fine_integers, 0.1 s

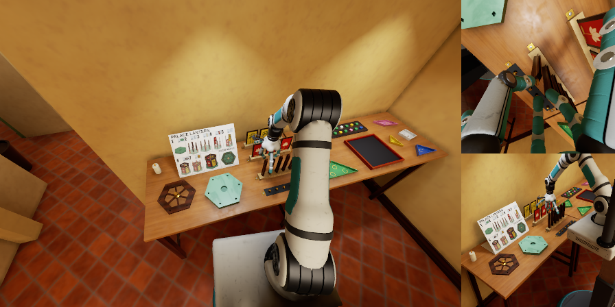R 616 -122 1046, 0 0 -100, 15 -99 0, 25, tips 0 -21 146, 112 -36 129, 12 17 147, -12 17 147, -112 -36 129. Base. Camera 20 176 1816, 64 -8 -76, -13 -99 0
61597,-12216,104622,31313,2292,10,2544,0,-2089,14648,11222,-3646,12942,1206,1676,14672,-1202,1675,14672,-11221,-3645,12943,0,0,0

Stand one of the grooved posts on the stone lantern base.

61416,-12036,103234,31311,2296,8,2596,0,-2105,14654,11253,-3630,12919,1221,1707,14686,-1218,1704,14686,-11252,-3630,12919,-20,22,0
